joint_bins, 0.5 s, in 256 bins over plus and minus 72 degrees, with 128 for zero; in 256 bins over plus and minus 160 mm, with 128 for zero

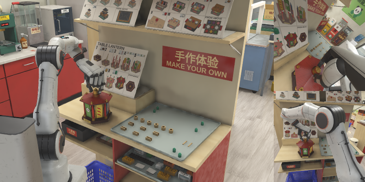R joints -14 25 77 -72 117 78, 630 6 178, -1 0 -100, -20 -98 0, 19, tips 21 38 176, 22 93 178, 9 64 88, -14 61 79, -31 59 72. Torso joints 453. Base. Camera -814 -572 831, 90 21 -39, 22 -97 0

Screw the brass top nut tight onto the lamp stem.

129 104 161 145 68 107 36 128 128 128 128 128 128 128 128 128 129 128 128 127 128 128 128 128 128 128
